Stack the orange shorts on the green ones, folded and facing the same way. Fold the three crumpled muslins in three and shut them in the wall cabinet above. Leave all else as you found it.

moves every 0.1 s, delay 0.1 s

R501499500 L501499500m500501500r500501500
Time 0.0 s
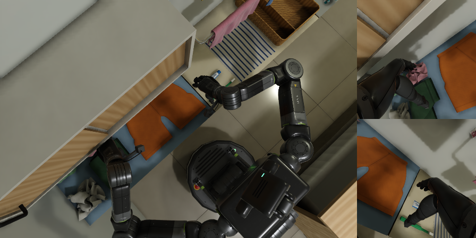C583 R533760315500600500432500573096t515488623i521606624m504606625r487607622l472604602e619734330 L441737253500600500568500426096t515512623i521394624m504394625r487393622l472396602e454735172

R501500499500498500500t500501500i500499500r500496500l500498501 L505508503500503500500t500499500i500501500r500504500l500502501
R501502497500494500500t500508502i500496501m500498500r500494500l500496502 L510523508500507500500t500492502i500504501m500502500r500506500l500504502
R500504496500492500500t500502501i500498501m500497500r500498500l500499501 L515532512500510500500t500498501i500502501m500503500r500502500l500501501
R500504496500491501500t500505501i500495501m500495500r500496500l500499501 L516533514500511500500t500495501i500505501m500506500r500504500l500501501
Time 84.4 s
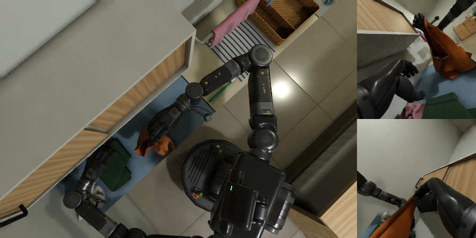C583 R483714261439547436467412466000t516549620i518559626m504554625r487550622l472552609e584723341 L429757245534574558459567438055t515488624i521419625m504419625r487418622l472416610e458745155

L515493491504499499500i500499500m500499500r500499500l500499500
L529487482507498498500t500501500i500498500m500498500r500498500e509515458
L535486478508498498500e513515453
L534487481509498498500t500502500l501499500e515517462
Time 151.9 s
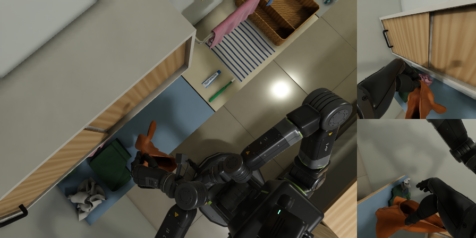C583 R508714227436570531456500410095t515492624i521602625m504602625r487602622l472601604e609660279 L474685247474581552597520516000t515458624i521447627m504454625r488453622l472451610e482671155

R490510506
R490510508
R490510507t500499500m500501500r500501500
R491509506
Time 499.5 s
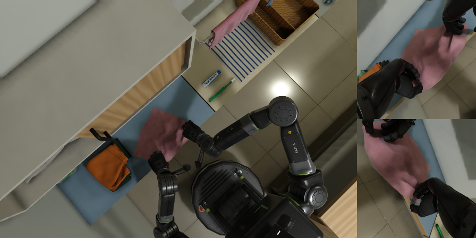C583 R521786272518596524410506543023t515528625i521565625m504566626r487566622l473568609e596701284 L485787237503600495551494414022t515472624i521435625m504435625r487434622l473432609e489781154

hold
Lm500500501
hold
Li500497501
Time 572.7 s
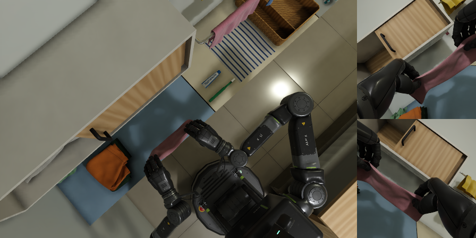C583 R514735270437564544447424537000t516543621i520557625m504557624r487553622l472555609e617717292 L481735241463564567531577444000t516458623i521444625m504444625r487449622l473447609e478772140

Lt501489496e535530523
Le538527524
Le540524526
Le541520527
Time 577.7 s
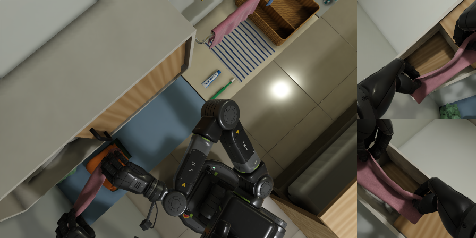C583 R452672241431549553452414517000t516543621i520557625m504557624r487553622l472555609e538681279 L429671205447571547552571452000t516458623i522444626m504444625r487450622l473448609e441726154

hold
hold
hold
L503497499
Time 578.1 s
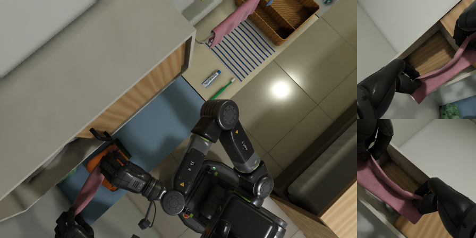C583 R450673241431550553451414517000t516543621i520557625m504557624r487553622l472555609e537681279 L427673205447571546553570453000t516458623i522444626m504444625r487450622l473448609e441727153

hold
hold
hold
hold
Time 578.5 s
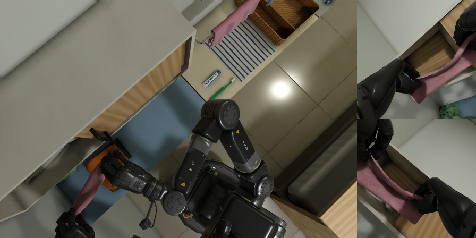C583 R451673241431550553451414517000t516543621i520557625m504557624r487553622l472555609e537681279 L427672205447571547553571453000t516458623i522444626m504444625r487450622l473448609e441726153

hold
R491499496500503500500 L488499498500503500500
R481500494500505500500 L474500498500505500500
R474501493500506500500 L466502498500506500500t501487495m500505498
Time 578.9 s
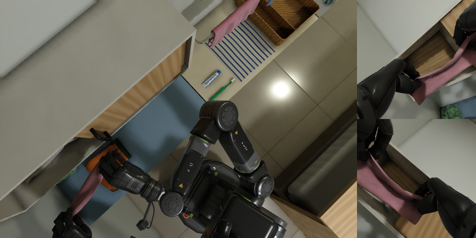C583 R448672241432550554452414519000t516543621i520557625m504557624r487553622l472555609e536681278 L424672205448571548551571451000t516458623i522444626m504444625r487450622l473448609e441727153

R475501496500506500500 L468502500501507500500t501484494i498511496
R478500499500506501500 L471501504501506500500t502481492i498513495m500506497
R480500503500506501500e486499485 L473500508500505500500t502478490i499515494m500507497r500501500l500501500
R480500506500505501500 L474500511500505500500t503476488i499517493m501508496
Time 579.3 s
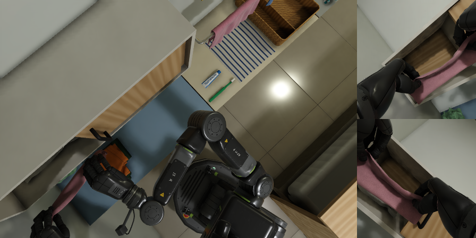C583 R439673240437550559453414523000t516543621i520557625m504557624r487553622l472555609e527681270 L411673206453571552548570448000t516458623i521444626m504444625r487450622l473448609e440731149

R480500508500504500500 L474501512500504500500t503473486i498518492m501509496
R478501510500503500500 L473501514500504500500
R478501512501503500500 L473501515500504500500
R478502514501504500500t501509497i500493498m500497499 L475501517500504500500
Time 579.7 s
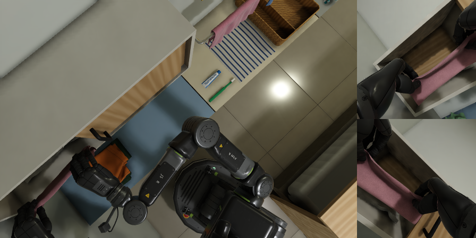C583 R428674244441550564455415526000t516543621i520557625m504557624r487553622l472555609e522682265 L398674212458572555544569443000t514457623i516443626m504445625r487451622l473449609e440730149

R480501515500504501500t501512495i500491497m500496498e491503491 L476500518500503500500
R481501517500503501500t502515494i500489496m500495498 L478501520500503501500
R483501517500502501500t502517492i500487495m501494497 L480501521500502501500
R483502519500502500500t502520490i499486494m501493497l500499500 L480502522500502500500
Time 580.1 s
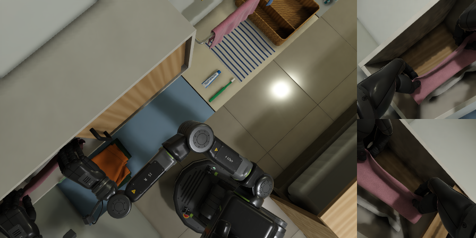C583 R418675250445550567457414528000t516544622i521557625m504557624r487553622l472555609e518684262 L387675220461572557541569441000t514457623i516443626m504445625r487451622l473449609e440726152

R482502520500502500500t502521489i499485494r500499500 L480501522e500484501
R482502520t502519491i499486494 L480502521501501501500
R482503519500501501500t502521490i499484494m500492497 L479502520501501501500
R482502520500502501500 L481502522500502501500
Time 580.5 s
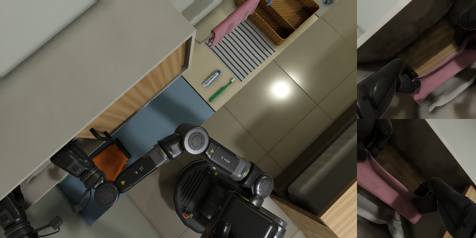C583 R410677259447550568457415529000t517544622i522558625m504557625r487552622l472554609e515687260 L378677229462572558540569440000t514457623i516443626m504445625r487451622l473449609e441720154

R482502521t502522489r500499500l501499500e492506491 L480502523500502501500
R483503520500502500500i498483493m501492496 L482502521
R485502518 L484501519501501500500
R490502514 L489501514
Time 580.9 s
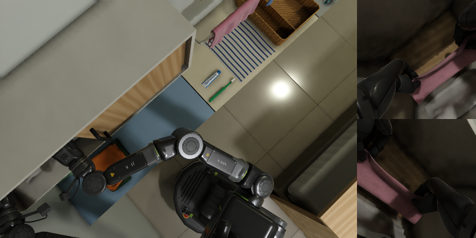C583 R403678266448550569458415531000t516544622i521558625m504556625r487552622l473554609e511690256 L370678238463572559538569439000t514457623i516443626m504445625r487451622l473449609e444709159

R496500507 L497499507500500501500
Rt502519491i501484494m500493497 Lt504477489i504517493m500507497
Rt501512495i502489496m500495498 Lt503484494i504513496m500505498
Rt500507498i501491497m500496499 Lt502489496i502510496m500504498
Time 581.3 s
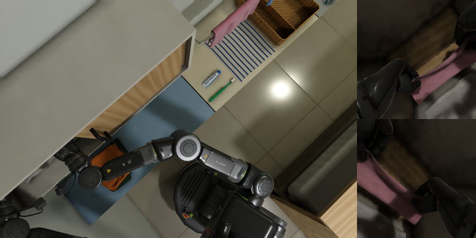C583 R399679270449550570458415531000t516544622i520558625m504556625r487551622l473553609e509691254 L366679241464572559538569439000t516457623i521444626m504445625r487451622l473449609e447700161

Li499510497
hold
Rt500508497r500499500l500499500 L503500500
Li499510496
